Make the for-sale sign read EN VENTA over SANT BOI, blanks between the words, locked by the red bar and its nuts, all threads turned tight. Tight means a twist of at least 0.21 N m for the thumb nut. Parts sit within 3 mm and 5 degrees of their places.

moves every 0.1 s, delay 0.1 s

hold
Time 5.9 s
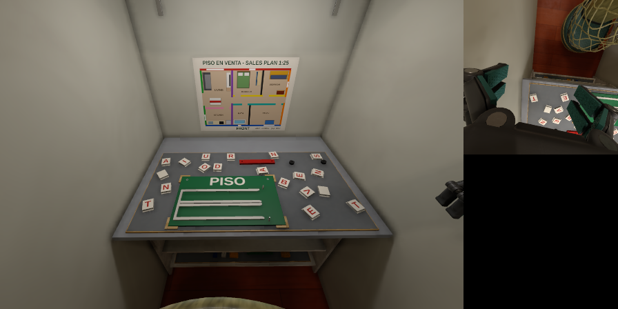C538 R629584305500600499401500516112e536458266 E510538

Re504498495
Re509494488
Re509494488
hold
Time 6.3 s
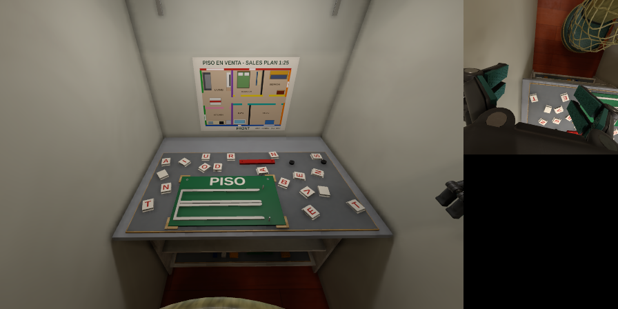C538 R630584305500600500401500516112e539457263 E510538

R499500500
hold
hold
hold
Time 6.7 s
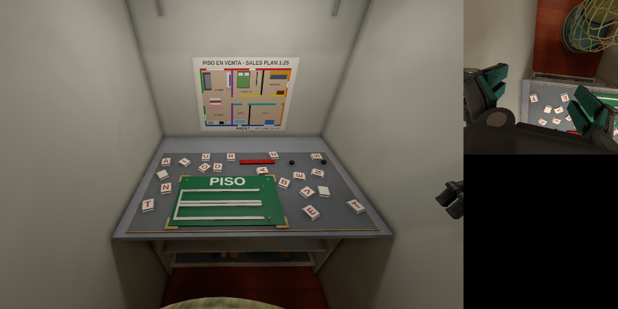C538 R629584305500600499401500516112e539457262 E510538

hold
hold
B500500503
B500500512
B500500528
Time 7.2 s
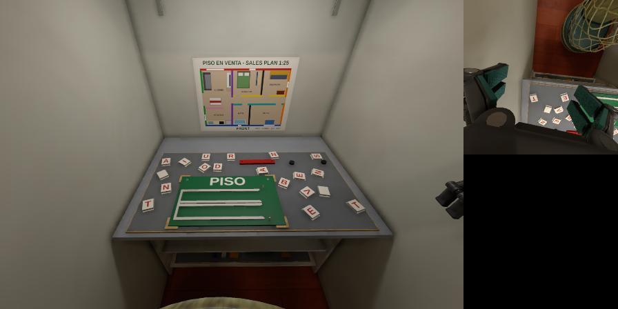C538 R629584305500600500401500516112e539457263 E510538

R498500502 B500500544
B500500557
B500500565
R499499500 B500500569
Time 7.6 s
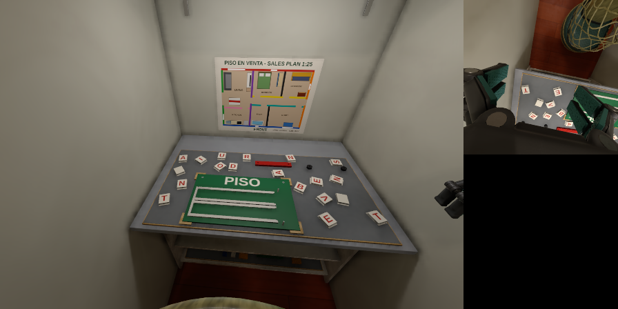C538 R629584305500600500401500516112e538457264 E510538

B500500569
B500500564
B500500555
B500500542
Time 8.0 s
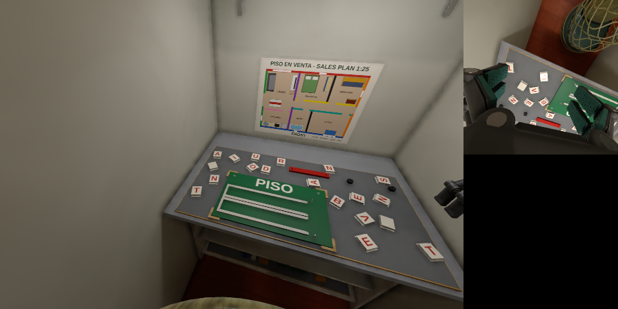C538 R629584305500600499401500516112e538457263 E510538

B500500527
R501500498
hold
hold
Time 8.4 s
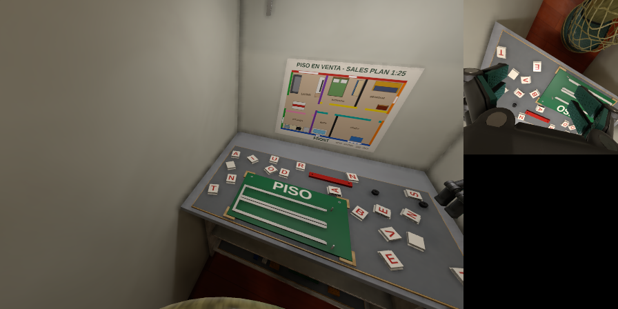C538 R629584305500600499401500516112e539457262 E510538

hold
hold
E497501
E479506
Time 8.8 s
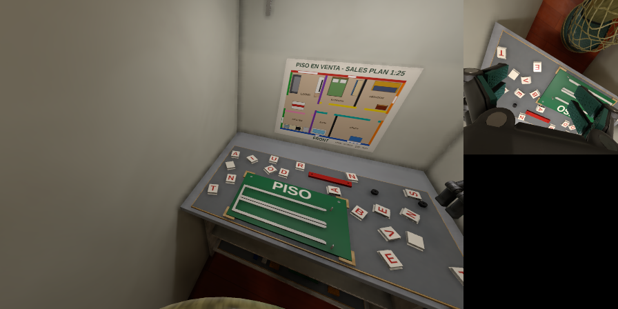C538 R629584305500600499401500516112e539457262 E510538

E448515
E415525
E394531
E393531
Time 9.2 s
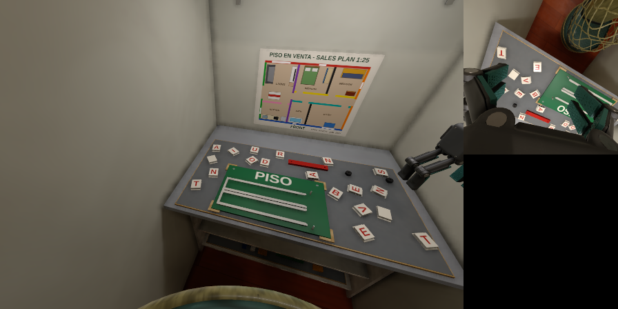C542 R608582333500600500400500493112e530455271 E496542

E412525
E445516
hold
hold
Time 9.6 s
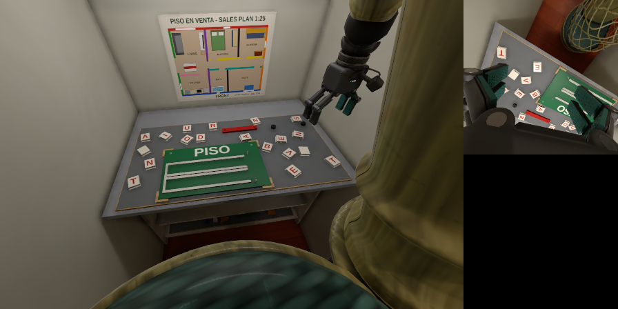C548 R564580365500600500409500458112e513453280 E476548

hold
hold
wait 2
R500501500
R500504501
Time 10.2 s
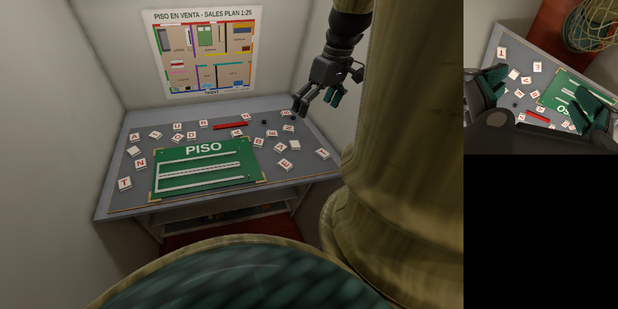C548 R562580367500600500410500456112e512453280 E475548

R499512502500498500500
R499520503500497500460
R500528504500496500460
R500534506501496500460
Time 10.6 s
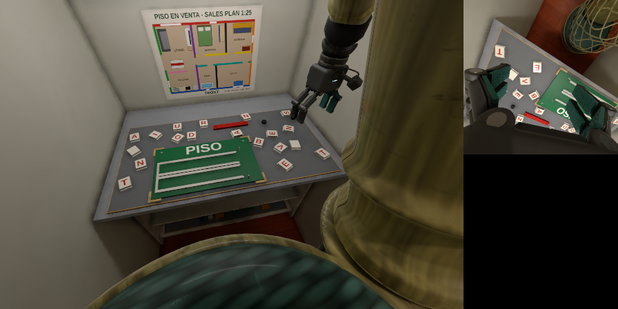C548 R562588368500600499412500453088e515453287 E475548

R499540506501495500469e516505532
R499544506500495500500e517508537
R499547506500495500500e521510541
R499550507500495500500e524512544
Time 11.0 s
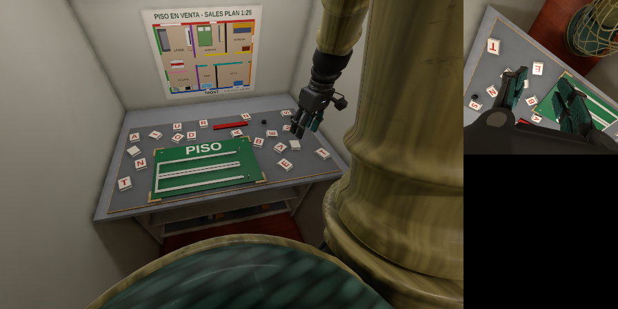C548 R561607370500600499415500447057e523456302 E475548

R499551506501495500500e526515546
R499551506501495500500e527518546
R499549506501495500500e527521545
R499548506500495500500
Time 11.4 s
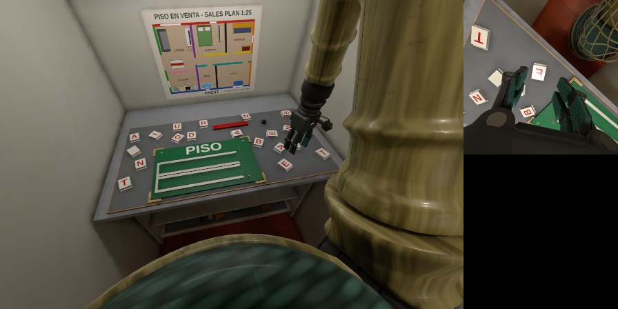C548 R561629373500600500420500440057e534464323 E475548

R499544506500495500500
R499540506501495500500
R499533504501496500500
R500527503500497500500
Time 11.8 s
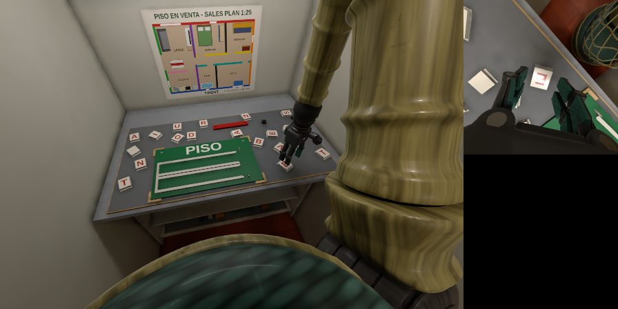C548 R561647375500600500424500435057e543475339 E475548

R499519502
R499512501501499500500
R499505500
R500501499
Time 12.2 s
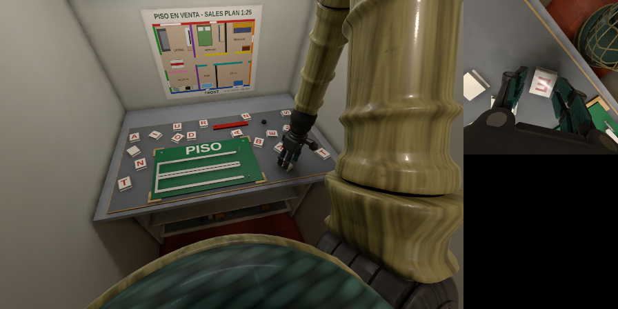C548 R560653376500600500425500434057e546479344 E475548

hold
hold
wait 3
R499499500
hold
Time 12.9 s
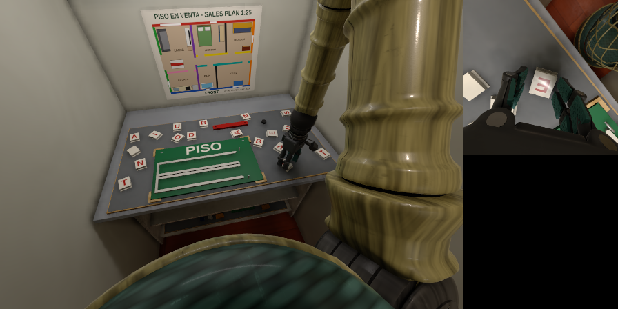C548 R560653376500600500425500434057e546479344 E475548

hold
hold
R497501499
R495502499500501500500
R496504499
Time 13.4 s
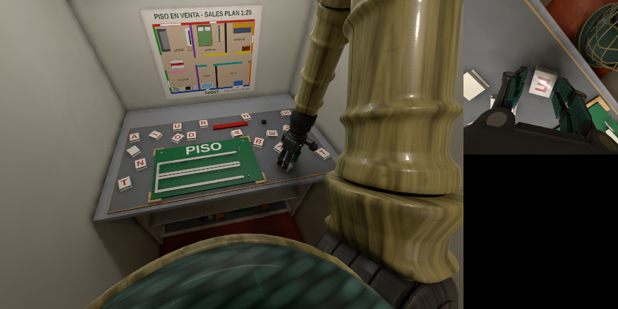C548 R559653376500600500425500434057e545479344 E475548

R498505499
R500505500
R500503500500500500484
R500501500
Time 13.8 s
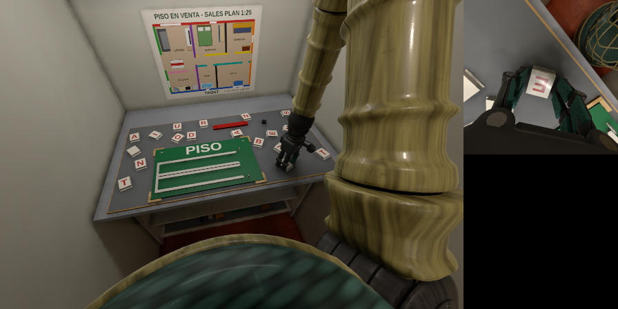C548 R559655376500600500425500434057e546481346 E475548

hold
hold
R500499500
R499494500
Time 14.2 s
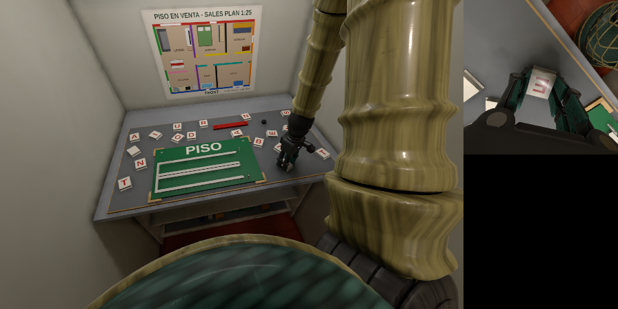C548 R559656376500600500425500434044e546481346 E475548

R499489500
R497482500500501500500
R493478501500503500500e480486483
R481480504500506500500e468489484
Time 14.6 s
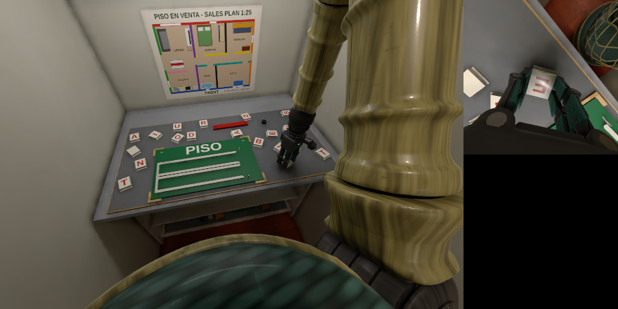C548 R558649376500600500423500436044e541476340 E475548

R468485508500510500500
R455492512499514500500
R446497515499518500500
R441501515500519500500
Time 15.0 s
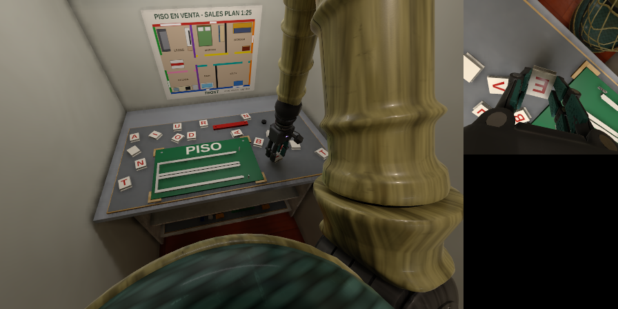C548 R540645381500600499412500452044e519476336 E475548

R442502515501519500500e438514490
R452503512500516501500e448515491
R463504510500512501500e463513493
R477504507500507501500
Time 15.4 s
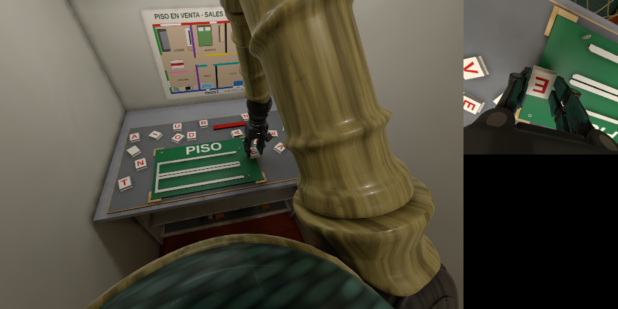C548 R519646386500600500403500474044e496482332 E475548

R488503503500504501500
R496501501
R499500500501500500500
hold
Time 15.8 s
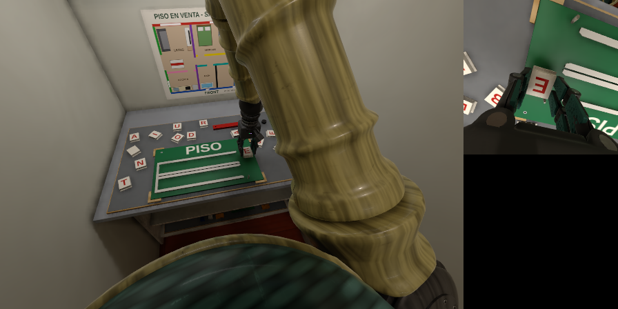C548 R516647387500600500402500478044e493483331 E475548

hold
R498504500
R497509501
R497512501
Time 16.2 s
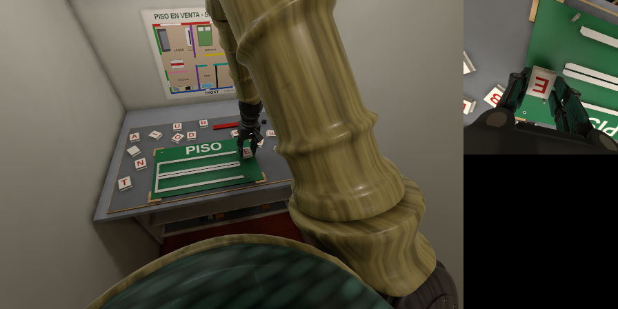C548 R515649387500600500403500478044e494484333 E475548

R497513500
R497511499
R497508499
R495504498
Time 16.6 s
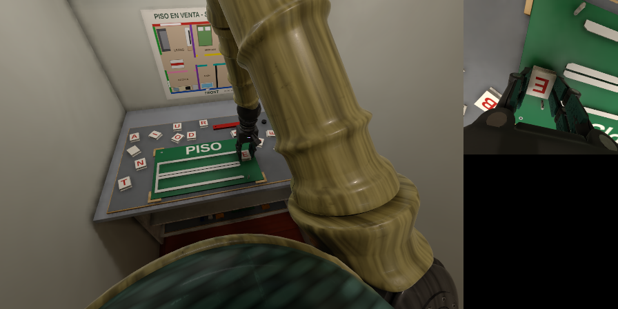C548 R514653387500600500403500478044e494487336 E475548

R492502497
R487501497
R483501496
R480501495e481503490
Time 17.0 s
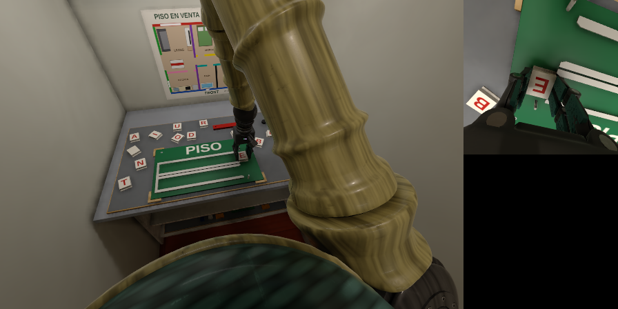C548 R509654386500600500403500478044e491488334 E475548

R478500495e480504489
R477500495
R479500495
R486500496
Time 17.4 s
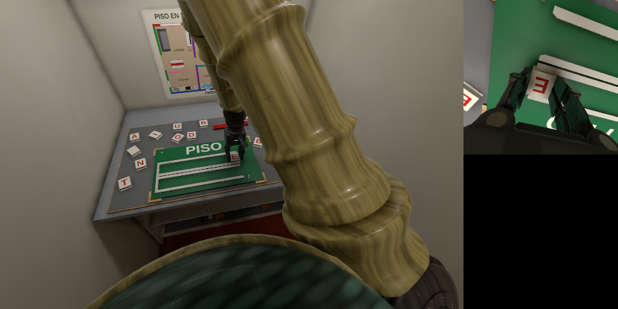C548 R500654384500600500403500478044e483489329 E475548

R491499498500500500507e500499498
hold
hold
R500500500
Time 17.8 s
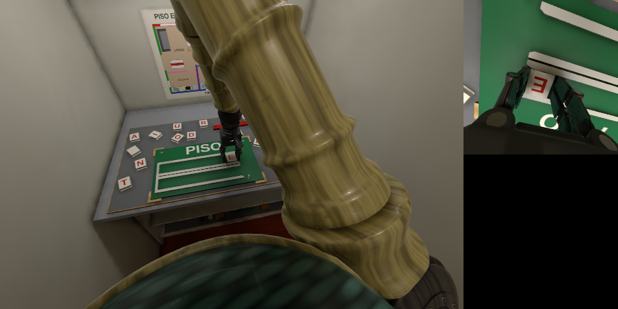C548 R497654383500600500403500478051e483488328 E475548

hold
hold
hold
R500494499
R500489500e506491495
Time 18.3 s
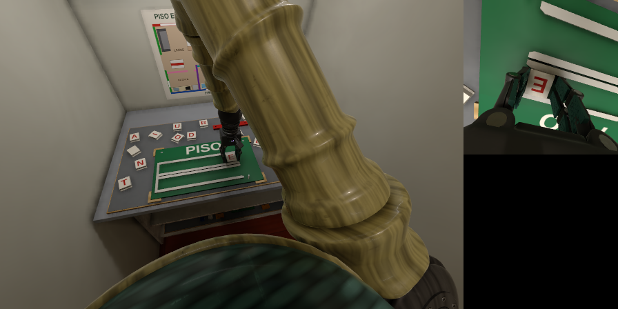C548 R497653383500600500403500478051e483488328 E475548

R501483502e510488494
R502480507499500500506e507489492
R505483518499499500500e503496498
R507489531500498500500e503504507
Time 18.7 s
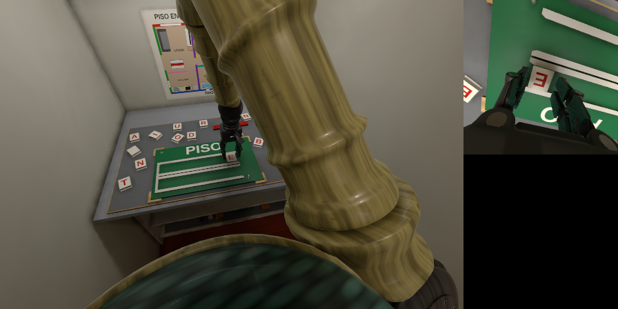C548 R498646386500600500403500478057e486484326 E475548

R511495544500497500500e506511519
R515499554500497500500e509517527
R516500559500497500500e511520531
R516500560501496500500e512522532
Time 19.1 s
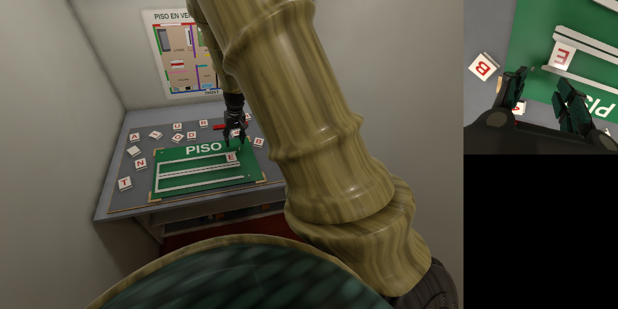C548 R503644406500600499404500474057e489490336 E475548

R516499560501496500500
R515500560501496500500
R516502561501496500500
R516505560501496500500
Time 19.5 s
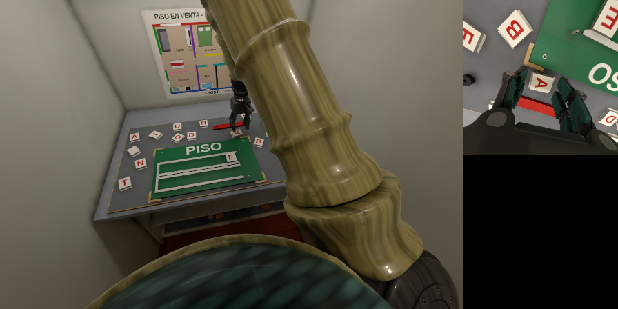C548 R510644432500600499405500468057e496501350 E475548

R515509559501496500500e516535533
R514512556501497500500e515539532
R512514548501497500500e515536528
R509515537e514531522
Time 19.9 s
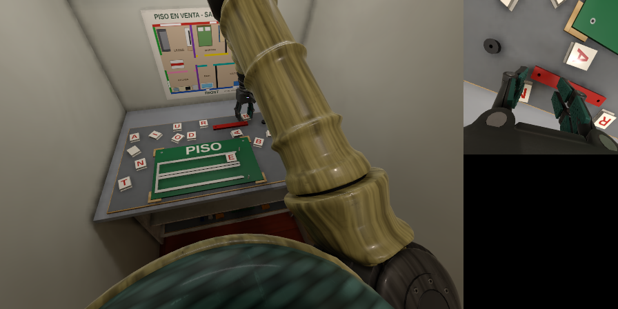C548 R517648456500600499407500463057e503517364 E475548

R505511522e509521514
R502508510501499500500e504511507
R499502503e501503502
R499501500
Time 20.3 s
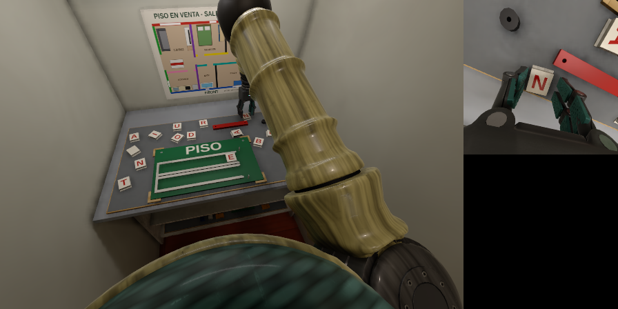C548 R519653465500600499408500461057e505524368 E475548

hold
hold
R501503500
R502506500
